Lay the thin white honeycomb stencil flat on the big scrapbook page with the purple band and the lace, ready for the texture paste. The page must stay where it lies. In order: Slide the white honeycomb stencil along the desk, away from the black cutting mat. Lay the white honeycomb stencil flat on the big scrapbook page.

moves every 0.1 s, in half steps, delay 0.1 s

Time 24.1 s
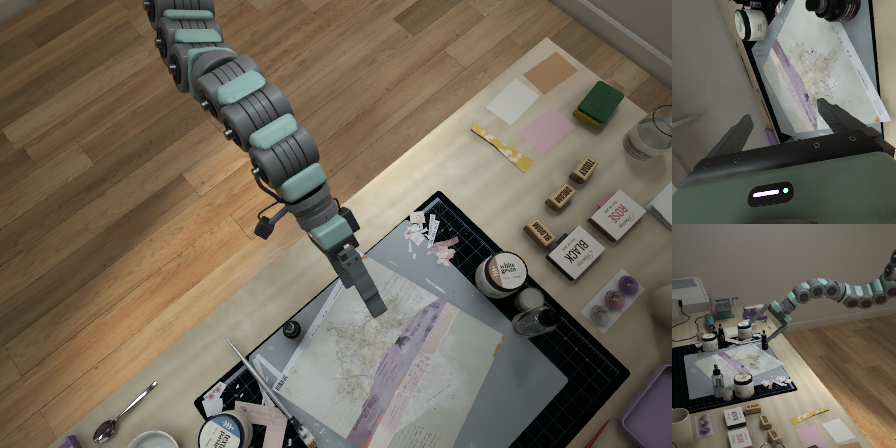C570 R509677281543561434467579552110e444648371

done
